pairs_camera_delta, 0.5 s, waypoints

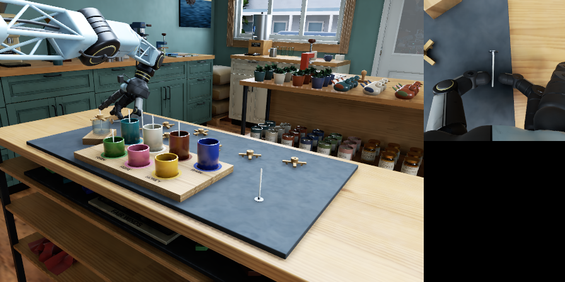R -356 -85 1290, -40 91 -7, -74 -28 61, 15, tips 0 -20 158, 30 124 158, 0 18 160, -30 125 157. Camera 365, 3 -95 -32

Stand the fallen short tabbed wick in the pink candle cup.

position x=+0 y=+1 z=+1 grip=-15 thumb thumb_x=+0 thumb_y=+7 thumb_z=+0 index index_x=+0 index_y=+1 index_z=-1 middle middle_x=+0 middle_y=-10 middle_z=+0 ring ring_x=+0 ring_y=+0 ring_z=+0
